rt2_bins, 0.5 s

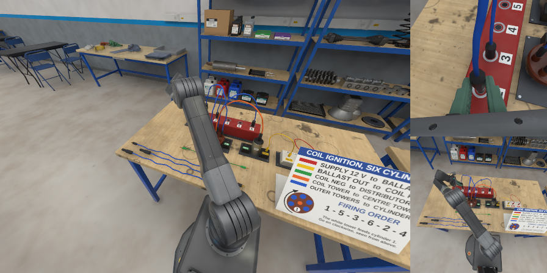R 652 328 163, 23 -64 -73, -94 -34 0, 19. Base. Head 22 44. Camera -91 33 658, 67 26 -70, 37 -93 0

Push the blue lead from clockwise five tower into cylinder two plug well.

0 128 128 117 126 127 130 254 128 128 128 128 128
